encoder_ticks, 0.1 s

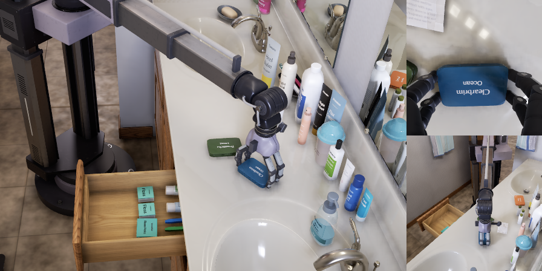R joints 11 241 241 0 -90 -3, 995 -180 826, 0 0 -100, 99 -14 0, 97, tips 18 -59 148, 18 54 147, -18 54 147, -18 -58 147. Torso joints 742. Camera 1509 -1216 1921, -43 63 -65, 79 60 5
2170,241,241,2046,1024,2019,97,18,-59,148,18,54,147,-18,54,147,-18,-58,147,742

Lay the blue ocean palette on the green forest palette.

2170,241,241,2046,1024,2019,82,18,-49,149,18,34,148,-18,35,148,-18,-34,148,760
